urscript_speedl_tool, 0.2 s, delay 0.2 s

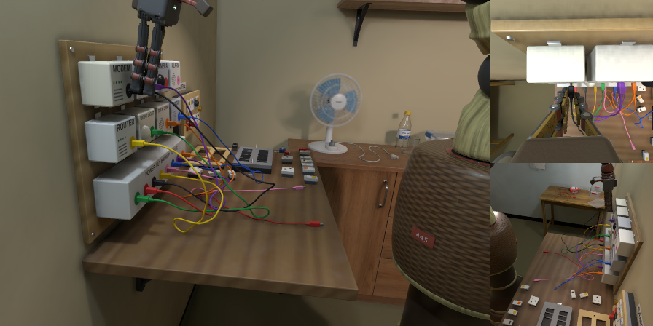R -194 58 660, -24 97 2, 8 -1 100, 11. Base. Camera 405, 1 31 95, 100 -4 0

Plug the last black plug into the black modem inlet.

speedl(in_tool([0.037, -0.001, 0.008, -0.01, 0.05, 0.00]), a=5)
rq_move(255)
set_base([0.000, 0.000, 0.00])
